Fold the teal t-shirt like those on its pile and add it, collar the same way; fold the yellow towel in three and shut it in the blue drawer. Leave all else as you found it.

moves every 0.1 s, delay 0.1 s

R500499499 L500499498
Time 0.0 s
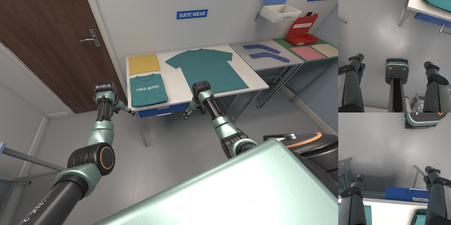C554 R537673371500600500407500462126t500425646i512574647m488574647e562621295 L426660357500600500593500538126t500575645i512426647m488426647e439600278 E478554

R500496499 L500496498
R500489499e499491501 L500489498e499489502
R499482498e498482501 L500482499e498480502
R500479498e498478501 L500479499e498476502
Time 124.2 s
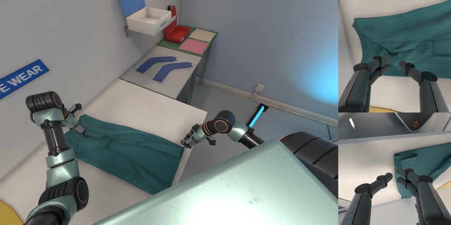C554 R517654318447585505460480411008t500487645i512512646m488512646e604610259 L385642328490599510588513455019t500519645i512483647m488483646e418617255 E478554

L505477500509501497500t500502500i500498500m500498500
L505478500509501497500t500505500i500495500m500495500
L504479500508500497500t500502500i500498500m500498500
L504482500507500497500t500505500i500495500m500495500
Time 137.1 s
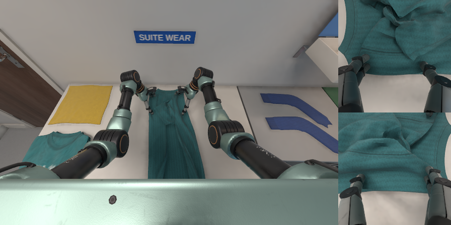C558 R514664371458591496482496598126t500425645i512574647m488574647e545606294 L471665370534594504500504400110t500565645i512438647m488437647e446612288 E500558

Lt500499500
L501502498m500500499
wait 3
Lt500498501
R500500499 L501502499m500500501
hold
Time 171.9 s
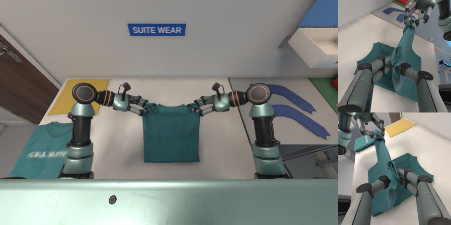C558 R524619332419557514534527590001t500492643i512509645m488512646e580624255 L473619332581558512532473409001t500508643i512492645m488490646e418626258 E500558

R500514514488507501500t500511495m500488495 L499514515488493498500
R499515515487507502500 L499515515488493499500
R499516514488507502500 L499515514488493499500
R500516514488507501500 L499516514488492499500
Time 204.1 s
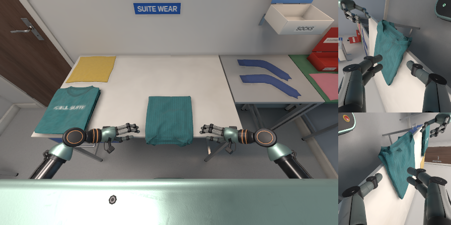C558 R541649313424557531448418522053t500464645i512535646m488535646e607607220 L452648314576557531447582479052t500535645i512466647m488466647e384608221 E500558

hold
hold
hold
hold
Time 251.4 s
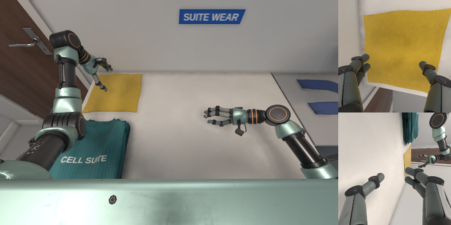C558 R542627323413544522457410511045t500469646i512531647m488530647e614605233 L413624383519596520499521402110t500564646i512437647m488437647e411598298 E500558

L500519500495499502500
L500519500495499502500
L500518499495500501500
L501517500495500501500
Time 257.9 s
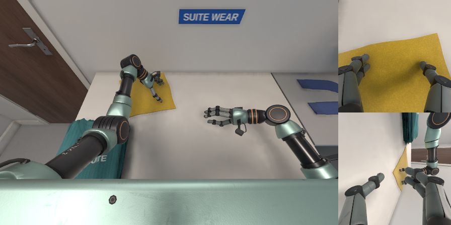C558 R542627323413544521457410511045t500469646i512531647m488530647e613605233 L484646379553585504499506400110t500564646i512437647m488437647e446603298 E500558

L499499499
hold
L499499499
L497498499
L494496499500499500500
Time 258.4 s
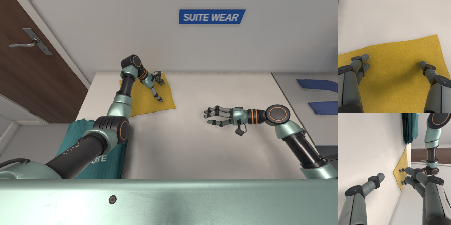C558 R542627323413544521457410511045t500469646i512531647m488530647e613605233 L484646379553585505499506400110t500564646i512437647m488437647e447603298 E500558

L491495499500497501500
L489495498500497501500
L488496498500497501500
L487496499500496501500
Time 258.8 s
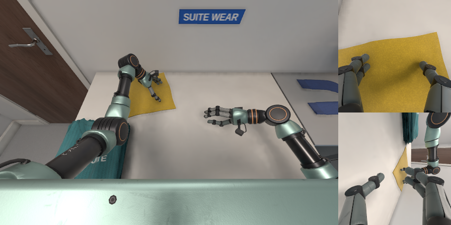C558 R542627323413544521457410511045t500469646i512531647m488530647e613605233 L480644379552585507504506400110t500564646i512437647m488437647e445605296 E500558

L485497499500496502500
L484499499499496502500
L484499499499495502500
L483499499500495502500
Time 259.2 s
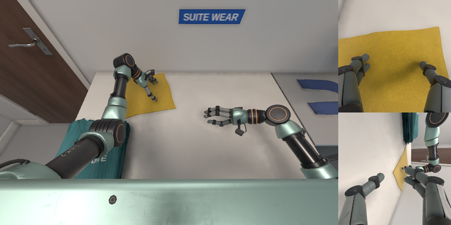C558 R542627323413544521457410511045t500469646i512531647m488530647e613605233 L474644380548587509510505401110t500564646i512437647m488437647e442606295 E500558

L483499499500495502500
L484499499500495502500
L485499499500495502500
L485500499499496502500
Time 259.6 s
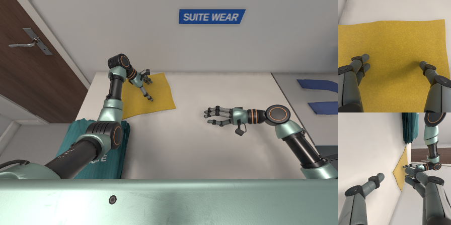C558 R542627323413544521457410511045t500469646i512531647m488530647e614605233 L468644380545588513517506402110t500564646i512437647m488437647e440607294 E500558

L487501499499497501500
L488502499500497501500
L490503499500497501500
L492502499500498501500
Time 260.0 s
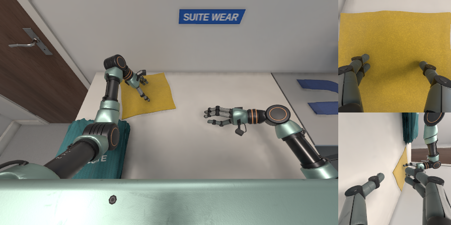C558 R542627323413544521457410511045t500469646i512531647m488530647e614605233 L462645380543589514522505403110t500564646i512437647m488437647e436609293 E500558

L495501499
hold
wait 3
L500500499
L500501499
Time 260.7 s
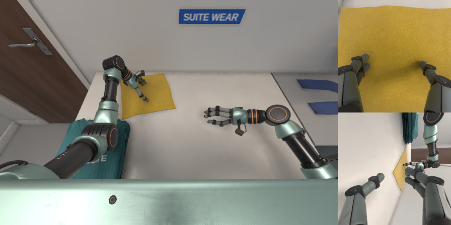C558 R542627323413544521457410511045t500469646i512531647m488530647e613605233 L460646380542590515523505403110t500564646i512437647m488437647e436609293 E500558

L500501499
L500501499
L499501499
L499501499
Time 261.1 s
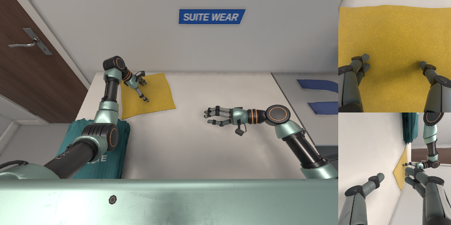C558 R542627323413544521457410511045t500469646i512531647m488530647e614605233 L461647380542590514523505403110t500564646i512437647m488437647e436609293 E500558

L499501499
L500501499
L500501499
L500502499
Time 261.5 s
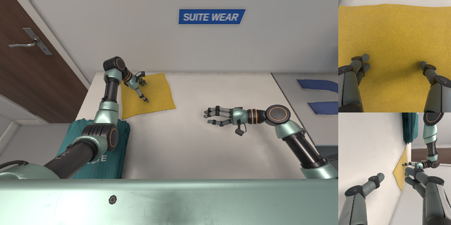C558 R542627323413544522457410511045t500469646i512531647m488530647e613605233 L461647380542590514523505403110t500564646i512437647m488437647e436609293 E500558

L500503499
L500503499
L499499499
Lt500501500
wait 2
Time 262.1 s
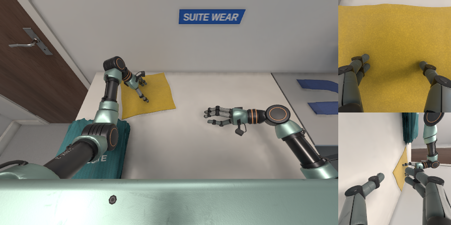C558 R542627323413544522457410511045t500469646i512531647m488530647e613605233 L461647380542590514523505403110t500564646i512437647m488437647e436609293 E500558

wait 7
L500500499t500500499
L500501499
hold
L500501499
L503501499
L506501499500501500500t500499501
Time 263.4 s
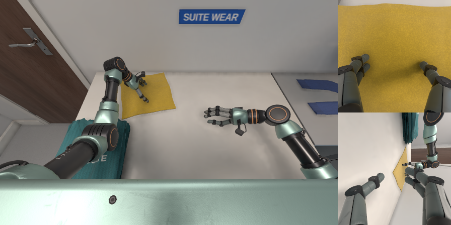C558 R542627323413544521457410511045t500469646i512531647m488530647e614605234 L461648380542590514523505403111t500565645i512437647m488436647e436609293 E500558

L509501499500502500500m500501500
L511501498501503500500
L513501498501504500500
L515501498500504500500
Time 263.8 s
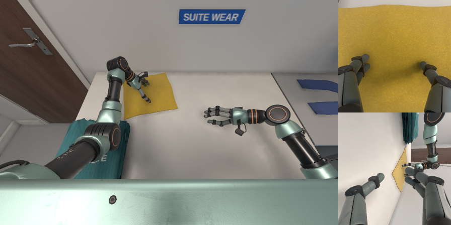C558 R542627323413544522457410511045t500469646i512531647m488530647e613605234 L466647379543590513519505402110t500564645i512437647m488437646e439608294 E500558

L517501498500504500500
L517501498501504500500
L517501498501504500500
L518501498501504500500t500499501
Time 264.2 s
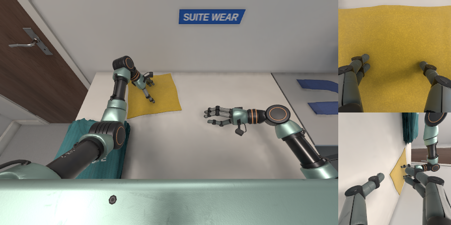C558 R542627323413544522457410511045t500469646i512531647m488530647e613605234 L472647379543590510513505401110t500564645i512437647m488437646e442607294 E500558

L518501498501504500500
L517501498500504500500
L516501498500504500500
L516501498501504500500
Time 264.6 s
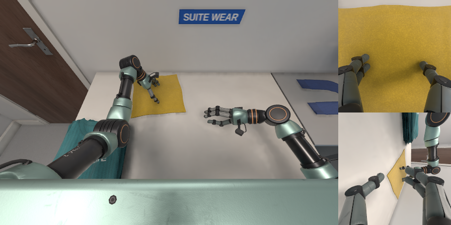C558 R542627323413544522457410511045t500469646i512531647m488530647e613605234 L480647378544590507507504400110t500564646i512437647m488437646e448605296 E500558

L514501498501504500500
L513501498501503500500
L510501499501502500500
L508501499501502500500
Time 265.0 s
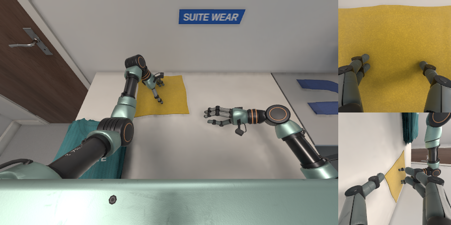C558 R542627323413544522457410511045t500469646i512531647m488530647e613605234 L485647378544590505502504400110t500564646i512437647m488437646e450604296 E500558

Lt500499500
Lm500501501
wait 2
L501502498500501500500m500501500
L502502497500503500500
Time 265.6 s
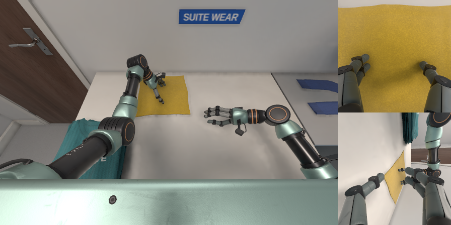C558 R542627323413544522457410511045t500469646i512531647m488530647e613605234 L486647378544590504501505400110t500564646i512437647m488437647e451603297 E500558

L502502496500504500500
L501502495500503500500
L501502496500502500500
hold
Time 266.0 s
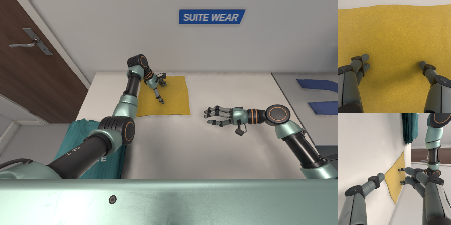C558 R542627323413544521457410511045t500469646i512531647m488530647e613605233 L487647377544590502496504400109t500563646i512437647m488437647e452603297 E500558

Lt500501500
hold
B500499500
L499502498 B497491500
Lm500502500 B491477500
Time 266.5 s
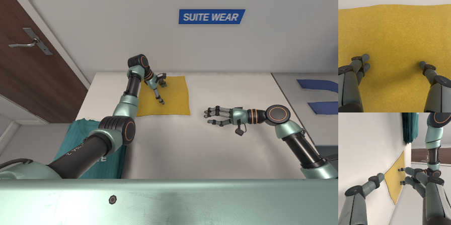C558 R542627323413544521457410511045t500469646i512531647m488530647e615605233 L488648377544590502496504400109t500563646i512437647m488437647e453603297 E500558

B486464500
Lt500501500 B485461500
B488467500
B493482500
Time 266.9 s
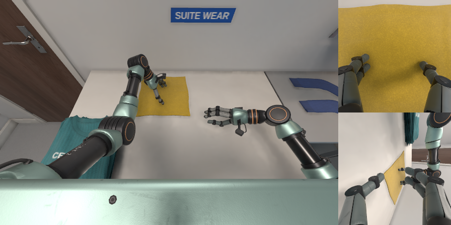C558 R541627323413544522458410510045t500469646i512531647m488530647e614604233 L487647377544590502495504400110t500565645i512437647m488437646e452603297 E500558

B495495500
Lt500499500 B490497500
B480492500
Lm500501501 B470486500
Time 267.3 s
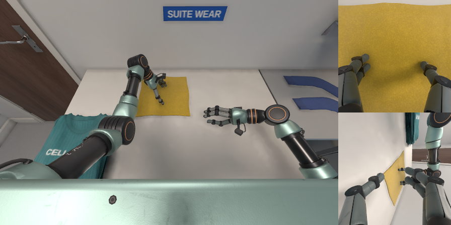C558 R542627322413544521457410511045t500469646i512531647m488530647e616605230 L488648376545589501496504400111t500565645i512437647m488437646e454602294 E500558

B461481499
B453477499
L501502497500500500500m500503501 B448475499
L499502498m500503501 B443473499
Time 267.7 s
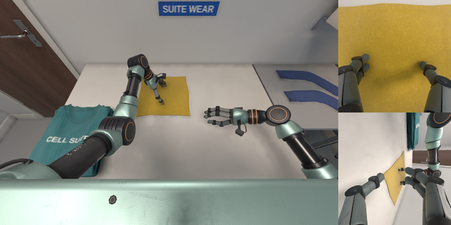C558 R542627322413544521458410511045t500469646i512531647m488530647e615604230 L487648376544590502496504400110t500564645i512437647m488436646e453603294 E500558

B441472498
B441471498
Lm500503501 B440471498
Lm500503501 B441472499
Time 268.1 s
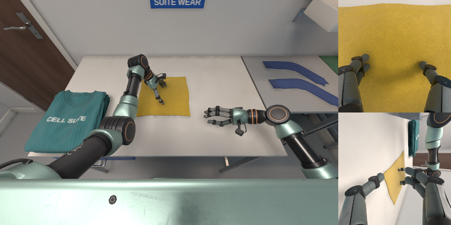C558 R542627323413544522457410510045t500469646i512531647m488530647e615605230 L487648377544590502496504400110t500564645i512437647m488436647e453603294 E500558

B445474499
Lm500504501 B452477499
B460481499
B468484499
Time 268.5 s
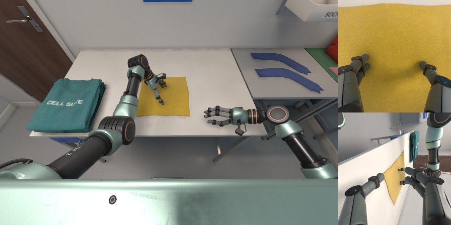C558 R542627323413544522458410510045t500469646i512531647m488530647e613605235 L487648377544590502496504400110t500564645i512437647m488437647e451603298 E500558

Lm500503500 B475488499
B485493500
hold
Lm500502500
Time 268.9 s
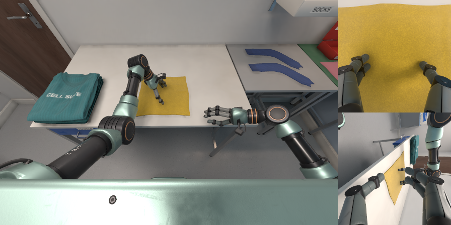C558 R541627324413544522458410510045t500469646i512531647m488530647e612605235 L487647377544590502496504400109t500564645i512437647m488438647e451603298 E500558

Lm500501500
hold
Lm500498501
hold
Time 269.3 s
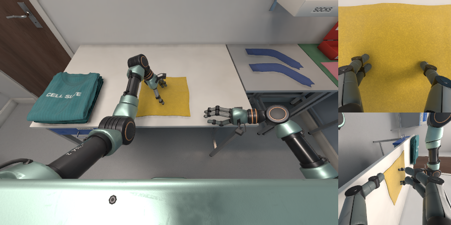C558 R542627323413544522457410511045t500469646i512531647m488530647e613605233 L488648377544590502495504400110t500565645i512437647m488440647e452603297 E500558

Lt500499501
Lm500499500
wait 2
L499499496500500499500t500499500m500499499
L498499493500500498500
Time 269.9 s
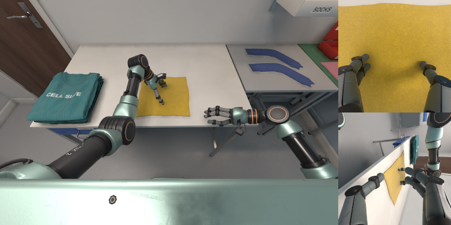C558 R542627323413544522457410511045t500469646i512531647m488530647e613605234 L487647377544590501495504400110t500564646i512437647m488438647e452603297 E500558

L497500490500500497500
L497500488501500497500
L496500486501500497500
L496500485500500496500
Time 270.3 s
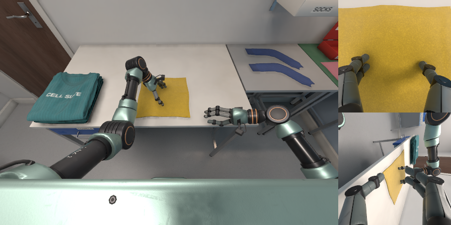C558 R542627323413544521457410511045t500469646i512531647m488530647e613605233 L487647373547588502496504400109t500563646i512437647m488436646e451607293 E500558

L496500484500500495500
L496500483500500495500t500501499
L496500482500500495500t500502499
L496500483501500495500m500501501
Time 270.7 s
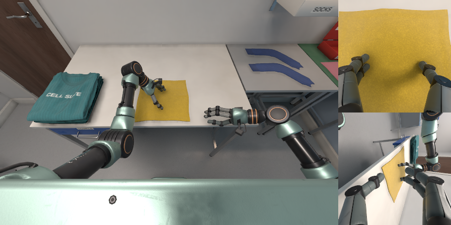C558 R542627323413544521457410511045t500469646i512531647m488530647e613605233 L485647366553585502496505400109t500563646i512437647m488436646e449613286 E500558

L496500484501500496500
L496500484500500496500
L496500486500500496500t500501500
L497500487500500496500
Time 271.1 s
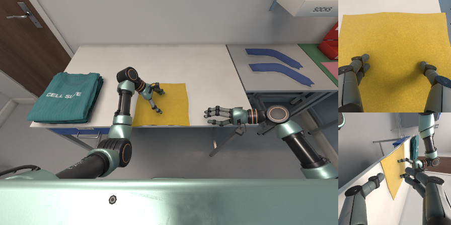C558 R542627323413544521457410511045t500469646i512531647m488530647e613605234 L484647359558581503497505400110t500564645i512437647m488436647e447618280 E500558

L497500489500500497500m500502500
L498500492500500498500
L499500496
L499500498500501499500
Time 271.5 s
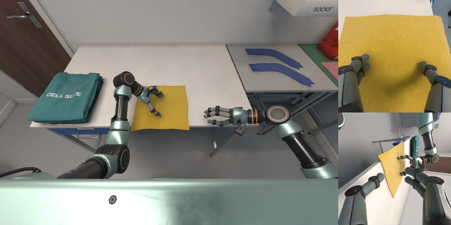C558 R542627323413544521457410511045t500469646i512531647m488530647e613605234 L484647356561579503497506400110t500564645i512437647m488437647e446620277 E500558

hold
L499499499500500500500
hold
Lt500500501
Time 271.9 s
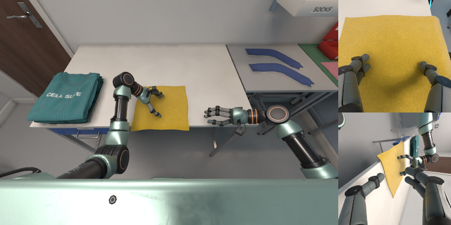C558 R542627323413544522457410511045t500469646i512531647m488530647e613605234 L483647355562579502497505400110t500565645i512437647m488437647e445620277 E500558

Lt500499501m500502500
R499500499 L499498499500500499500t500495501i500502500m500503501
R498501498 L499497499t500488501i500507501m500508501
R497502498 L499495499501500498500t500481502i500513502m500514502
R496502498 L498493499501500497500t500479501i500516502m500516502
